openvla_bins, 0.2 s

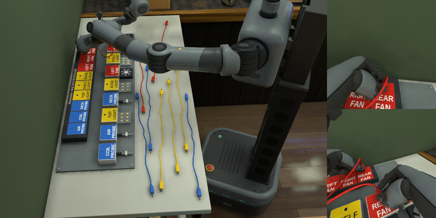R -247 -324 1619, -25 94 22, -82 -32 47, 0, tips 16 43 122, 25 65 126, 6 46 122, -14 42 57. L -369 -291 1589, -19 11 97, 90 -37 22, 0, tips 16 -43 122, 25 -63 127, 6 -45 121, -14 -43 57. Base. Camera 1040, 0 -67 -74

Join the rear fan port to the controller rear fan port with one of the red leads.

128 128 128 128 128 128 0 126 116 133 128 138 131 128 133 131 128 128 128 128 128 128 128 128 128 0 125 157 141 130 109 134 128 110 134 128 129 131 128 128 128
